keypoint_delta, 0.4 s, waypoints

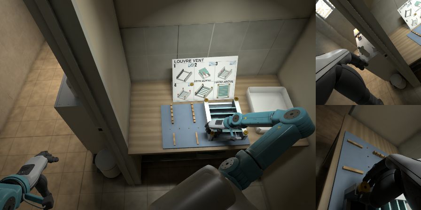R 274 1120 575, 0 100 0, -89 0 46, 22, tips 15 28 123, 21 64 125, 4 65 124. L -332 616 178, 0 100 0, 18 0 -98, 96, tips 15 12 123, 21 -106 124, 4 -106 125. Base. Camera 1216, -3 82 57, 100 4 0

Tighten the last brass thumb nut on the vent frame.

R499499501467501493528501507t501509498i500497499m500499500 L499500500 B500500500
